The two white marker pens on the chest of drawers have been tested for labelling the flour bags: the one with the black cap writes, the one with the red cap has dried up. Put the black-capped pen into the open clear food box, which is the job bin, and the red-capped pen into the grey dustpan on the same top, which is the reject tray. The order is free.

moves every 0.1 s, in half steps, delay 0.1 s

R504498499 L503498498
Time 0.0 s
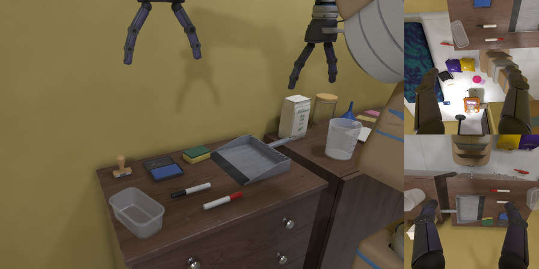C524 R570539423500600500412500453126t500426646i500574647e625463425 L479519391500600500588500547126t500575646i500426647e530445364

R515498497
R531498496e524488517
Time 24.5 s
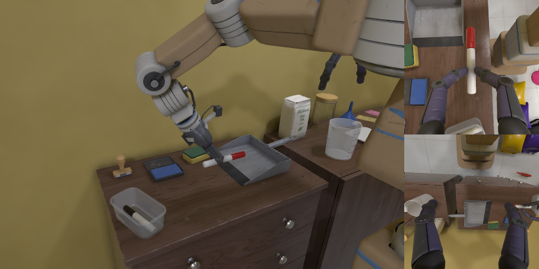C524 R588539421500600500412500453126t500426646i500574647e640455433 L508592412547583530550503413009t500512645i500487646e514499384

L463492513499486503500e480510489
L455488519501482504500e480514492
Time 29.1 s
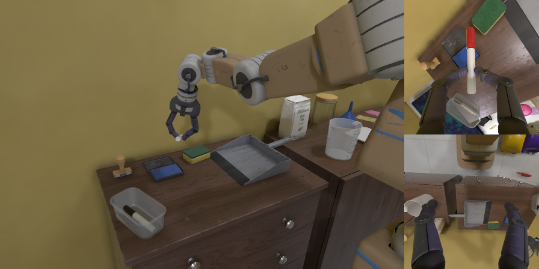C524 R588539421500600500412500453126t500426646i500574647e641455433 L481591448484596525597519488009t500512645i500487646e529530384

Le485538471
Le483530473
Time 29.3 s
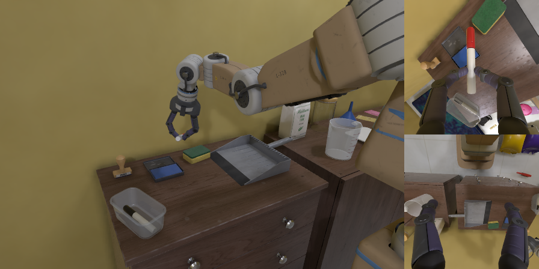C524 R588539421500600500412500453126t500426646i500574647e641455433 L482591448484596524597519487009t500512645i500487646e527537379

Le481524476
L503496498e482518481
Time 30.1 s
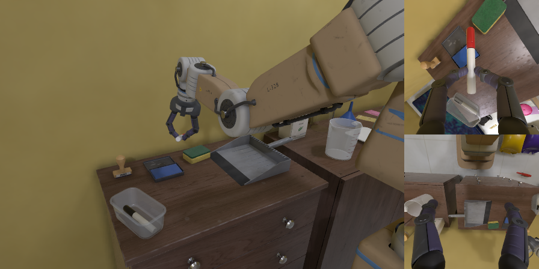C524 R588539421500600500412500453126t500426646i500574647e641455433 L482591448484596524597520488009t500512645i500487646e520542372

L555518513507500495500
L579528519510502493500
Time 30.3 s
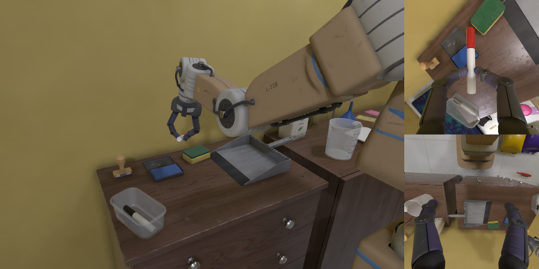C524 R588539421500600500412500453126t500426646i500574647e641455433 L484592449484596525597519488009t500512645i500487646e520542372

L595536525512502492500
L606544527513502491500
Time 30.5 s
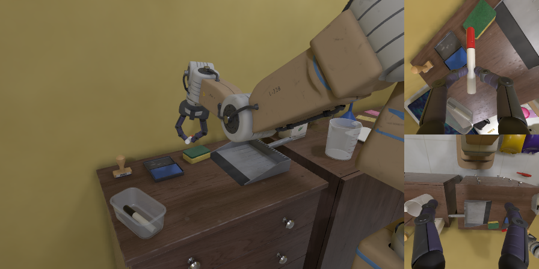C524 R588539421500600500412500453126t500426646i500574647e641455433 L491595451486595528598518488009t500512645i500487646e524546371

L610548529516502489500
L611550530518502488500e543524492
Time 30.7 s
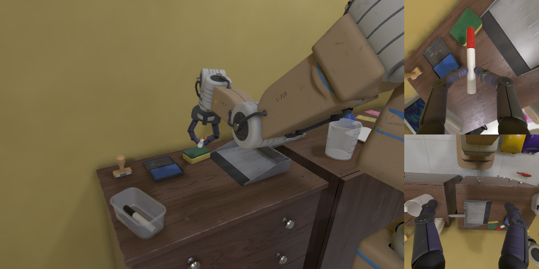C524 R588539421500600500412500453126t500426646i500574647e641455433 L502600454489594532598515488009t500512645i500487646e529549370

L611552530519502489500e539518493
L607554528518502488500
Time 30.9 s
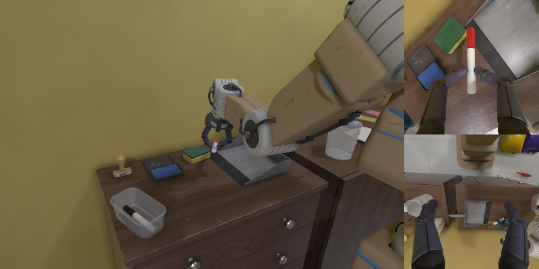C524 R588539421500600500412500453126t500426646i500574647e641455433 L513605458494592538599511489009t500512645i500487646e534552369

L606560527520502486500
L592560524520502486500e529504504
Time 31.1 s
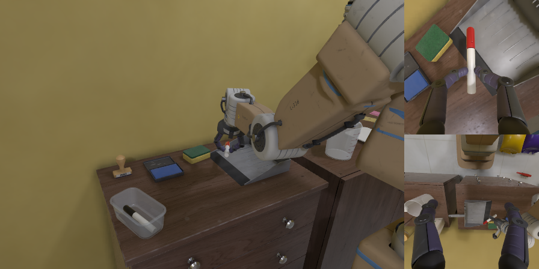C524 R588539421500600500412500453126t500426646i500574647e640455433 L525611461498590544599508488009t500512645i500487646e538554368

L579560519518502488500e512494511
L555552513513502491500e501482519
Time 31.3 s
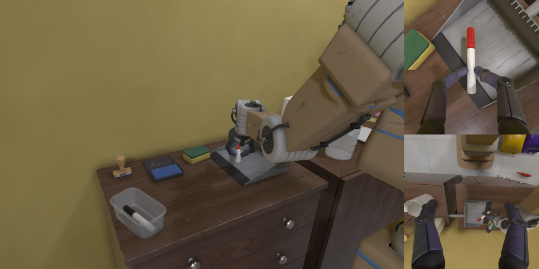C524 R588539421500600500412500453126t500426646i500574647e640455433 L535618464502587549599504488009t500512645i500487646e542555368

L531542506508502494500e497476524
L510522500
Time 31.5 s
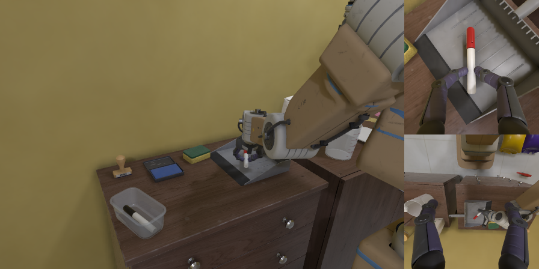C524 R588539421500600500412500453126t500426646i500574647e640455433 L542625466506584554599501488009t500512645i500487646e542552371

hold
hold
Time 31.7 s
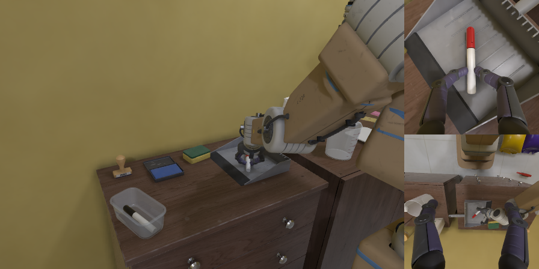C524 R588539421500600500412500453126t500426646i500574647e640455433 L543627467507583555599500487009t500512645i500487646e542552372

Lt500487494i500520491
Lt500494498i500509497
L501496494501500502500t500501500i500499500
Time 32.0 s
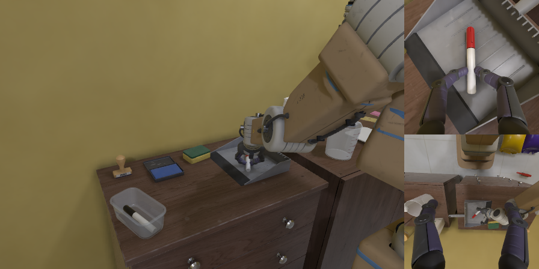C524 R588539421500600500412500453126t500426646i500574647e641455433 L542627467507583555599500487010t500512645i500486646e542551372

Lt500503500i500497500
Lt500504500i500496500
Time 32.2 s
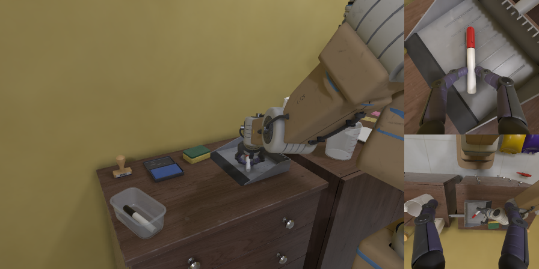C524 R588539421500600500412500453126t500426646i500574647e640455433 L543627467506583555599501487012t500514646i500485646e542552371

L501496497500502500500t500509500i500492500
hold
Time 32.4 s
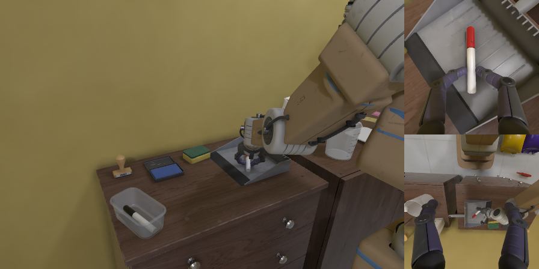C524 R588539421500600500412500453126t500426646i500574647e640455433 L542627466506583555599501487017t500516646i500483646e542552371

hold
hold
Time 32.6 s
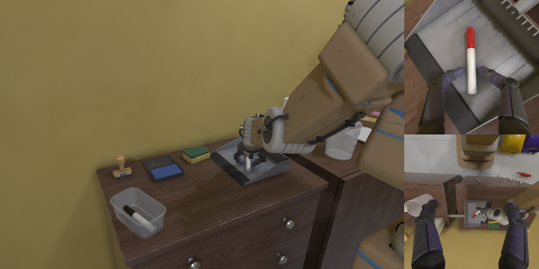C524 R588539421500600500412500453126t500426646i500574647e640455433 L542627467507583555599501486028t500522646i500478646e542552371

hold
Le490490510
L502492496t500508500i500492500
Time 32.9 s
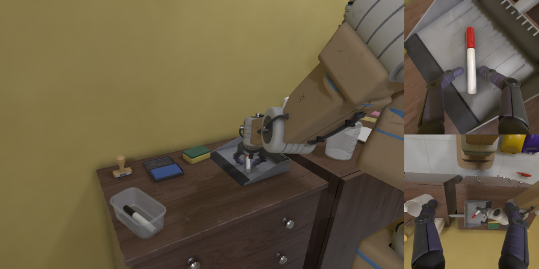C524 R588539421500600500412500453126t500426646i500574647e641455433 L542627467507583555599501486030t500523646i500477646e542552371

L501472494t500515500i500485500e484506491
L503448491e484520477
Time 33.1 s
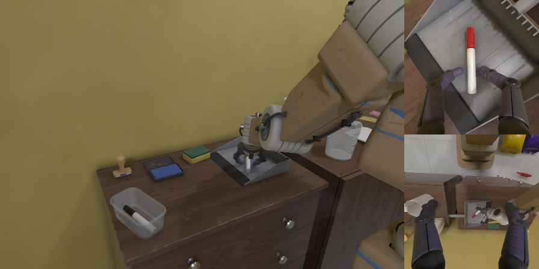C524 R588539421500600500412500453126t500426646i500574647e641455433 L543626467507583555599501487037t500527646i500474646e540552370

L502422479i500491500
L502408467
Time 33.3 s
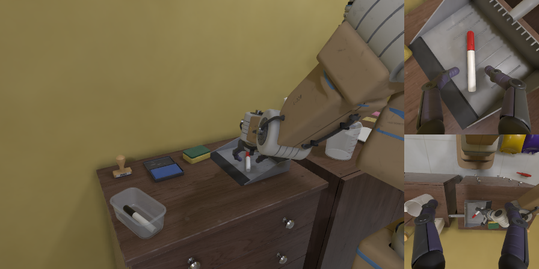C524 R588539421500600500412500453126t500426646i500574647e641455433 L543622466507583555599501487053t500535646i500466646e539554368

L503400454
L502406450
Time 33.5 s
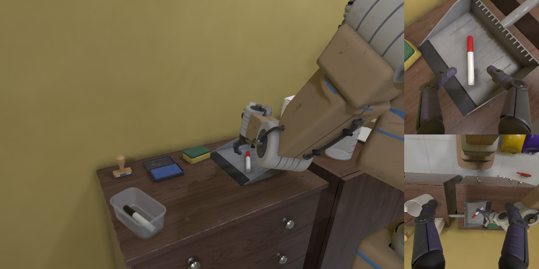C524 R588539421500600500412500453126t500426646i500574647e641455433 L543613463507583555599501487059t500538646i500463646e538558363

L501426456
L500450468
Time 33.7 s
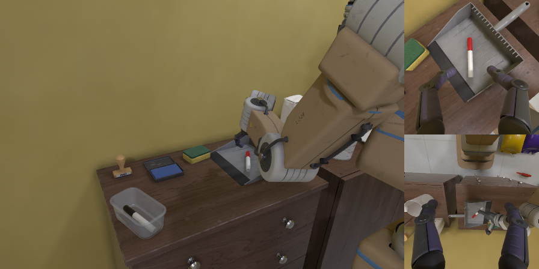C524 R588539421500600500412500453126t500426646i500574647e641455433 L543603458507583556599501487059t500538646i500462646e540561359

L501476484
hold
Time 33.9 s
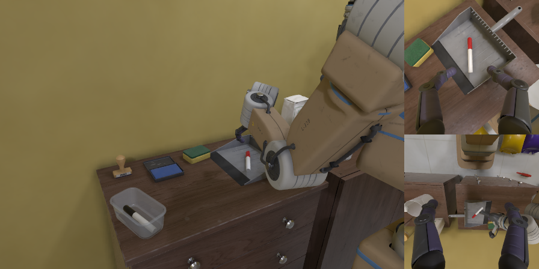C524 R588539421500600500412500453126t500426646i500574647e641455433 L543598454506583556599501487059t500538646i500462646e543563358

hold
hold
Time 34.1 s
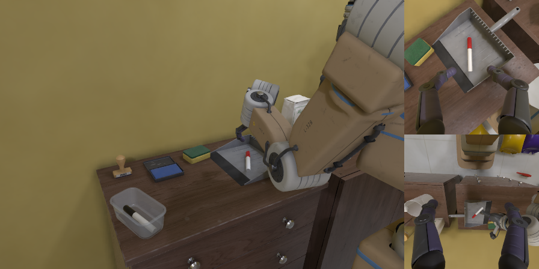C524 R588539421500600500412500453126t500426646i500574647e640455433 L543597454507583555599501487059t500538646i500462646e543563358

hold
hold
L500498500
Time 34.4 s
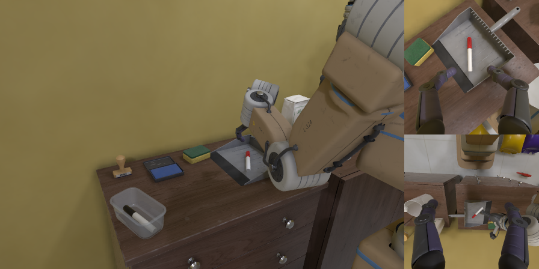C524 R588539421500600500412500453126t500426646i500574647e640455433 L543597454507583555599501487059t500538646i500462646e543563358

hold
hold
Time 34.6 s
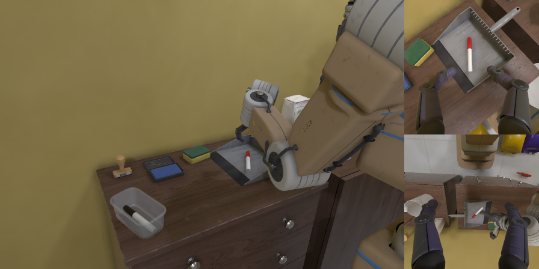C524 R588539421500600500412500453126t500426646i500574647e641455433 L543597454507583555599501487059t500538646i500462646e543563358

L502496499
hold
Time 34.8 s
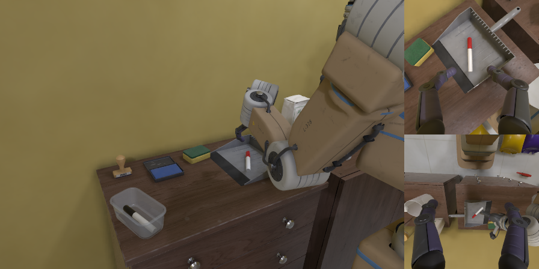C524 R588539421500600500412500453126t500426646i500574647e641455433 L543597454507583555599501487059t500538646i500462646e543563358

hold
hold
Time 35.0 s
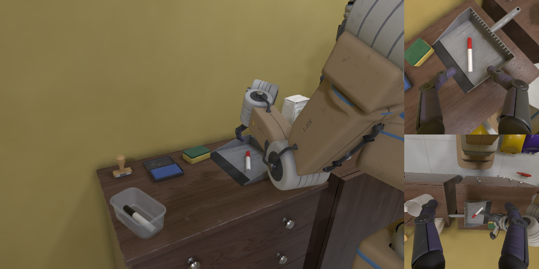C524 R588539421500600500412500453126t500426646i500574647e641455433 L543597454507583555599501487059t500538646i500462646e543563358

hold
hold
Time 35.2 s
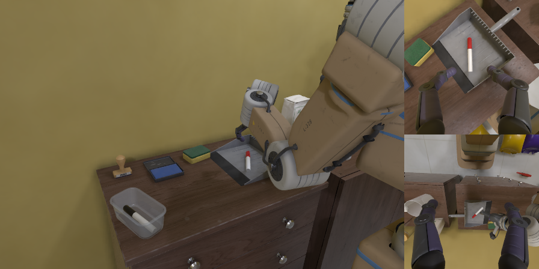C524 R588539421500600500412500453126t500426646i500574647e641455433 L543597454507583555599501487059t500538646i500462646e543563358

hold
hold
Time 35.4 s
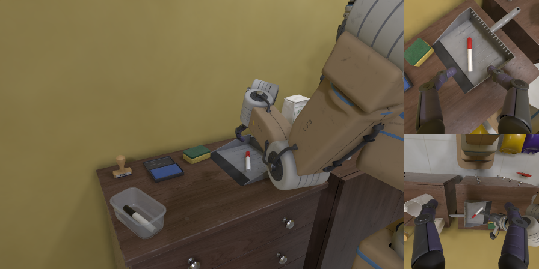C524 R588539421500600500412500453126t500426646i500574647e641455433 L543597454507583555599501486059t500538646i500462646e543563358

done
